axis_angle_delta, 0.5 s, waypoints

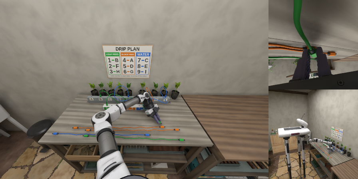R 700 -190 834, -50 -50 -71, 71 -70 0, 14. Base. Head 0 34. Camera 258 0 1436, 83 0 -57, 0 -100 0

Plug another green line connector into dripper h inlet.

position: 2.9 0.0 12.4; rotation: 0.35 -0.86 -0.37 20.4; gripper: 0.0
base: 0.0 0.0 0.0
head: 0.1 0.1
